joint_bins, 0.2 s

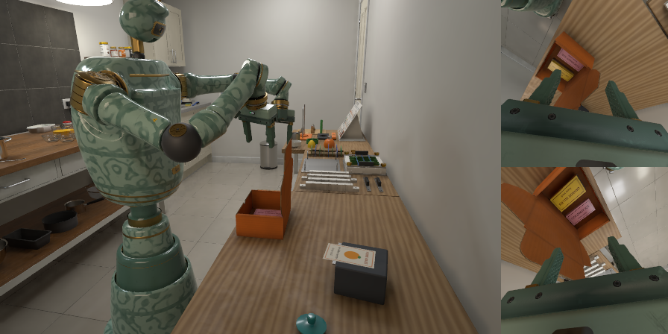R joints 71 20 -50 101 124 -131 49, 466 -43 301, 1 33 -94, -92 36 12, 73. L joints 97 52 -95 99 129 -85 5, 491 210 251, 0 -35 -94, 89 42 -15, 73. Torso joints 362. Base. Camera 651 -992 500, -21 94 -28, 98 22 -3

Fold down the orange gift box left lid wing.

125 99 147 99 115 126 78 170 113 112 143 96 138 128 66 170 128 128 128 128
